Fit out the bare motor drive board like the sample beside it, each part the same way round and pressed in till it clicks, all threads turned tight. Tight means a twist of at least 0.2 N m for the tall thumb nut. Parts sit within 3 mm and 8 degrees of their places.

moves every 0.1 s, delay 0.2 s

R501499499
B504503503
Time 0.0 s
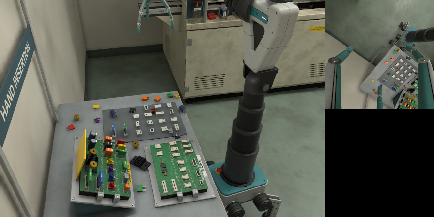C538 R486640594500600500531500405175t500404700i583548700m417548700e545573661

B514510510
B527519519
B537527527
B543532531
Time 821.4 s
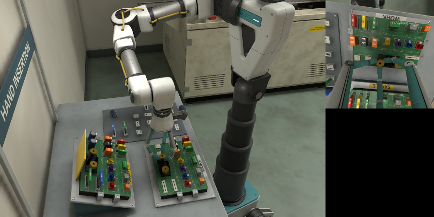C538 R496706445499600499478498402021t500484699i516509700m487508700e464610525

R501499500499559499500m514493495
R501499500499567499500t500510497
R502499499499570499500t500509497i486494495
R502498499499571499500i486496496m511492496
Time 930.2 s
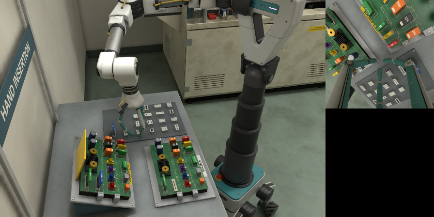C538 R471700470506600497439506579026t500482700i515510699m480511700e468601557

R471501525500464503500
R470501524500464503500
R470501523500464502500
R470500523500464502500e501499516
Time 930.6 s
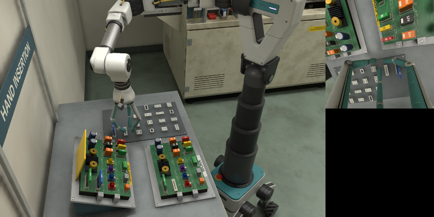C538 R462701478504600498413504548026t500482700i515510699m480511700e467601564

R471500522500465502500e501498514
R473500519500468502500e501499511
R476501516500472502500e500500506
R482507511501479502500
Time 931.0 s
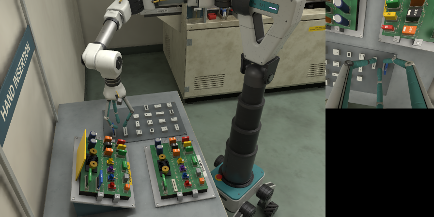C538 R452702486502600499401503511026t500482700i515510699m480511700e468601569

R488512508501486502500
R494511504
hold
R500501501500499500500
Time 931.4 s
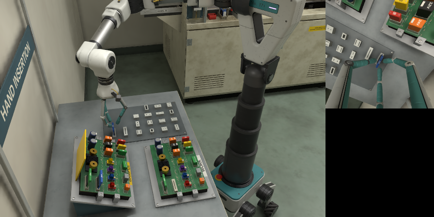C538 R444704490501600500401501484026t500482700i515510699m480511700e468601571

hold
hold
hold
Ri503500501
Ri504501501
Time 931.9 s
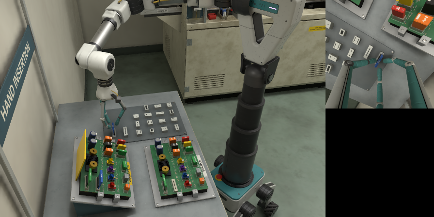C538 R443706491501600500402501482026t500482700i515510699m480511700e468602571

hold
hold
Ri501500500
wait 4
R502503500
R502508500499500501500
R502512500
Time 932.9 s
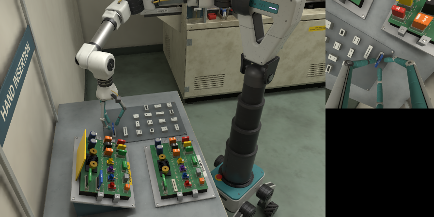C538 R443706491501600500402501482029t500482700i519511700m480511700e468602571

R503513500
R503512500
R502509500
R502505500
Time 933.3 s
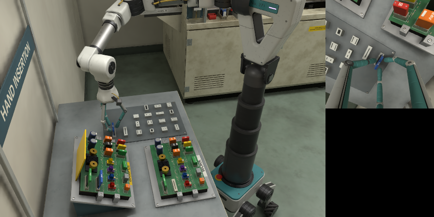C538 R443709491500600500402500482029t500482700i519511700m480511700e468603571

hold
hold
hold
Rt500514499i489493500m510494500
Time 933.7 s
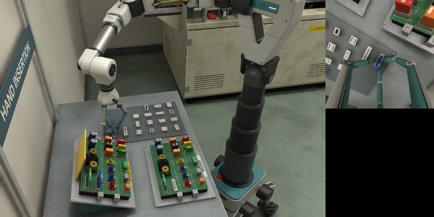C538 R444712491500600499402500482029t500482700i519511700m480511700e468605570

Rt500520495i478487492m522487492
Rt500520494i478487491m522487491
Rt500523490i479486490m521487490
Rt500525489i482483489m518484489
Ri483481489m517481489
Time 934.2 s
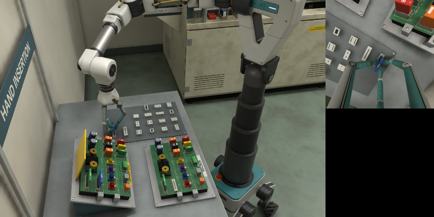C538 R444712491500600499402500482007t500492699i508507698m492507698e468605570

Rt500522490i484480489
hold
hold
R503494500
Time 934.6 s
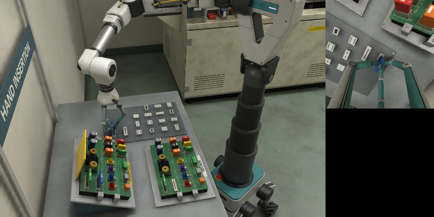C538 R443712491500600499402499482002t500494698i504507696m495507696e468605570

R503491500
R503487500
R503486500
R502489500
R501493500
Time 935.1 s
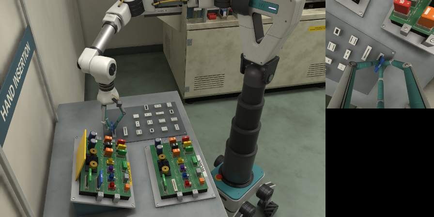C538 R443710491500600499402499482002t500495698i504507696m496507696e468604571

hold
hold
hold
R502498500
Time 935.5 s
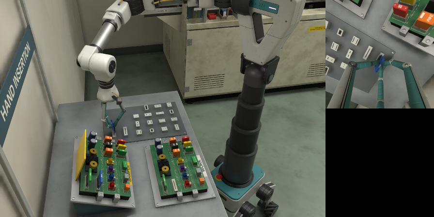C538 R444708491500600499402500482002t500494698i504506696m496507696e468603571

R502497500500500501500
hold
hold
hold
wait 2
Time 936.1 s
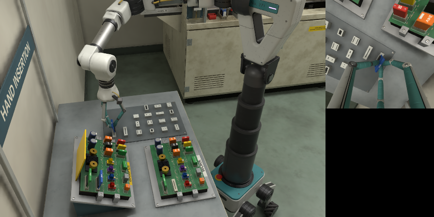C538 R444708491499600499402499482002t500494698i504506696m496507696e468603571

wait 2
R502480501
R503463499500502500500
R508452492500509500500
R515454484501519499500
R521467477501527498500
R525481472501533497500
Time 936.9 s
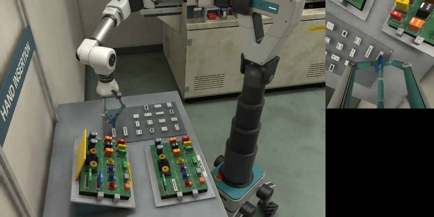C538 R444699490499600499401499484002t500494698i504506696m496507696e468599573

R526491470501536497500
R527494469501537498500
R527496469502538498500e500500473
R528496469502538498500e500499470
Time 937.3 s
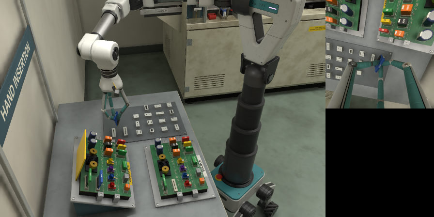C538 R451691483502600500401502517002t500494698i504506696m496507696e467597567

R527496469502538498500
R527496469502538498500
R527496469503538498500
R528496469503538498500
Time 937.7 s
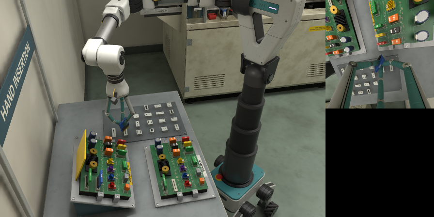C538 R460690473504600501417503555002t500494698i504506696m496507696e467597558

R528496469503538498500
R528496469503537498500
R527496470503537498500
R527497469504537499500
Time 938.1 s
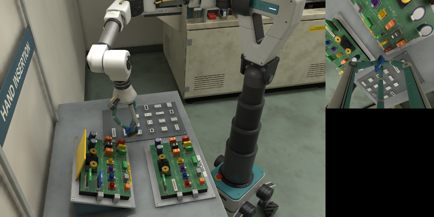C538 R468690463507600502447502585002t500494698i504506696m496507696e468597548

R527497469504538499500
R528496469504538499500
R528496469504538498500e509499471
R527496469505537498500e511499468
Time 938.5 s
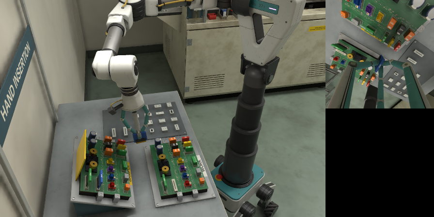C538 R477689453510599503485499599002t500494698i504506696m496507696e471598538

R527496469505537499500
R527496469506537499500
R527497470506538499500
R527496470506538499500
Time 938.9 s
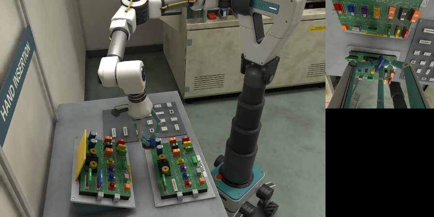C538 R484688444513599503521494598002t500494698i504506696m496507696e474597528

R527496469506538499500
R527496469506537499500
R528496469506537499500
R527497469507537500500
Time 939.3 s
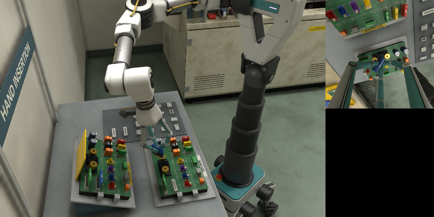C538 R493687435515599504559488580002t500494698i504506696m496507696e479598518

R527500469507537500500
R526506471507535500500
R521522478505527500500
R514538485503518500500
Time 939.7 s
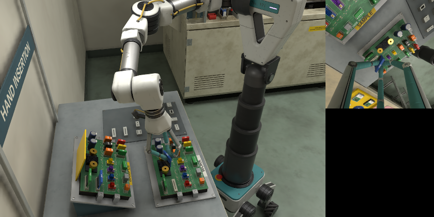C538 R502686424518598505588482544002t500494698i504506696m496507696e485599508

R508545493502510500500
R504541497
R502527500
R502514500
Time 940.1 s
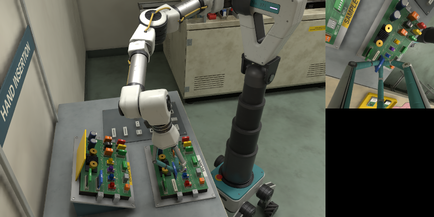C538 R507696418520598505596480520002t500494698i504506696m496507696e491605501

hold
hold
hold
hold
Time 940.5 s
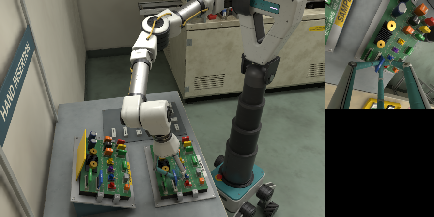C538 R508703418520598505596480518002t500494698i504506696m496507696e493609500

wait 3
R500499502496500499500
R500500504492500498500
R499500506488501498500
R499500507488501498500
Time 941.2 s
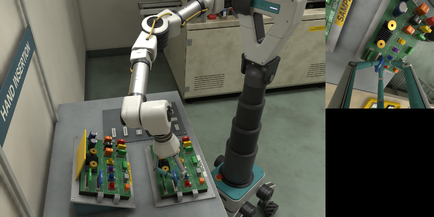C538 R508703417520598503596480519002t500494698i504506696m496507696e492609501

R500501505491501498500
R501503502
R502504500
hold
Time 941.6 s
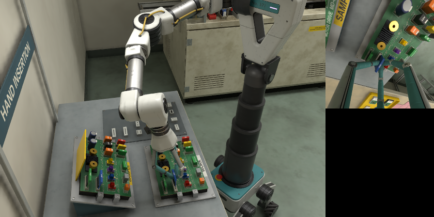C538 R507704419522597492596480520002t500494698i504506696m496507696e485609510

R501501501
R501500502
R501500503
hold
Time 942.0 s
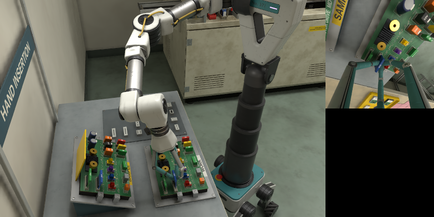C538 R507705419523597491596479521002t500494698i504506696m496507696e485610511

hold
hold
R501502500503500501500
R501503498506500502500
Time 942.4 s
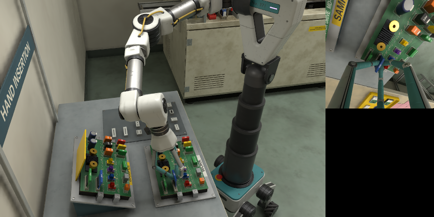C538 R507705419523597491596479520002t500494698i504506696m496507696e485610512

R502504496509500502500
R502505496510500502500
R502505495511500502500
R502505495510500502500
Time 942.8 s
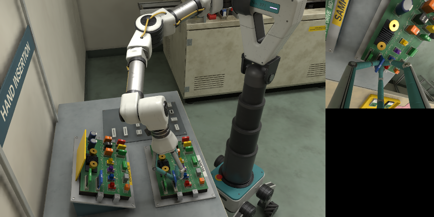C538 R507705418522598496596479519001t500494698i504506696m496507696e487610508

R502506496
R502507498
hold
R501508501m515481490
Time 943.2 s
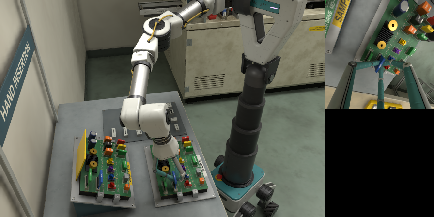C538 R507705418520598505596479517001t500494698i504507696m496507695e494611500

hold
hold
R501509501
R501510501
R501512501
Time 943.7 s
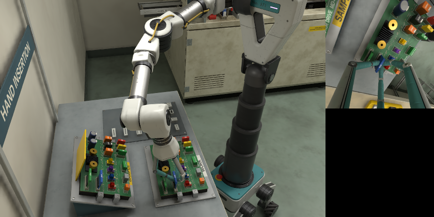C538 R508705417520598506596479517002t500495697i504507695m496507695e495611499

R501513501
hold
hold
hold
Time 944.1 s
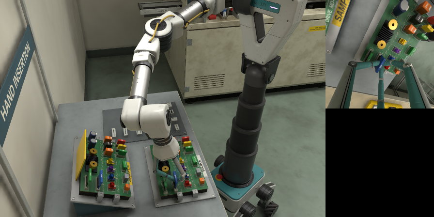C538 R508706417520598506596479517002t500495697i504508695m496508695e495611499

R500509500
R500506500
R500503501
R501500501
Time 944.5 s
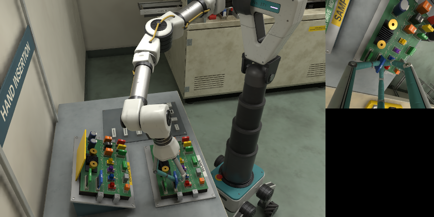C538 R508706417520598506596479517002t500496697i504508695m496508695e495611499

R501497501
R501495501
R502492501
R502490501
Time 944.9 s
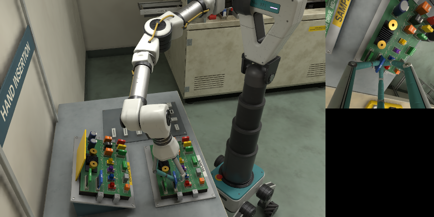C538 R507705417520598506596479517002t500495697i504507695m496507695e494611499

R502491500
hold
hold
hold
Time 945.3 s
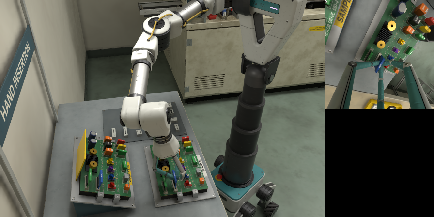C538 R507703417520598506596480517002t500494697i504507695m496507695e493609500

hold
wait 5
R501500503496500499500
R500501505492499498500
R500501507489499496500
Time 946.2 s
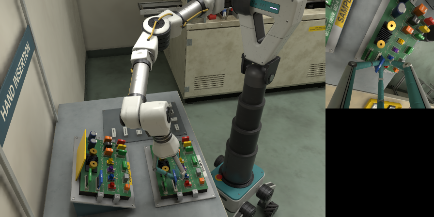C538 R508703417520598506596480517002t500494697i504507695m496507695e493609500

R500501506488499496500
R500502504491500496500
R501504502495500498500
R502504500
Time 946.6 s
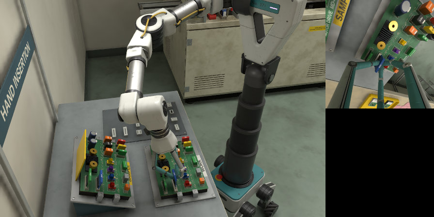C538 R507704418523597495595478521002t500494697i504507695m496507695e487610507

R502503500
hold
R501500502
R501500503
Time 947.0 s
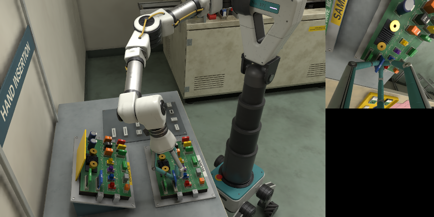C538 R507705419525597493595477521002t500494697i504507695m496507695e486611510

hold
hold
hold
R501502499503500501500
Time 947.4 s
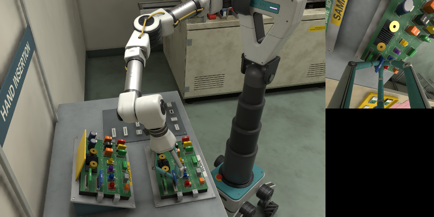C538 R507705419525597492595477521002t500494697i504507695m496507695e485611511

R502503498506500501500
R502504496509500502500
R502504495510500502500
R502505495511500502500
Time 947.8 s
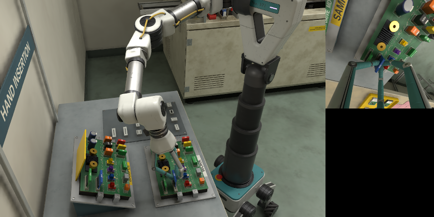C538 R507705419524597496595477520002t500494697i504507695m496507695e487611509

R502505494510500502500
R502506496
R502508498503500501500
hold
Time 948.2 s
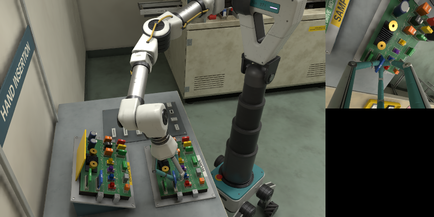C538 R507705418523597506596477518002t500495697i504507695m496507695e494611500

hold
hold
R501509501
R501510501
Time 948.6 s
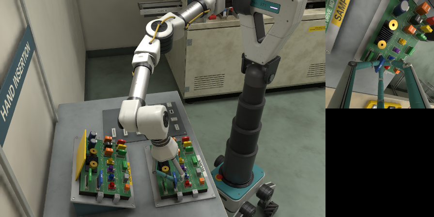C538 R508706417522597507596477517002t500495697i504507695m496507695e496612498

R502511501
R502512501
R501513501
hold
hold
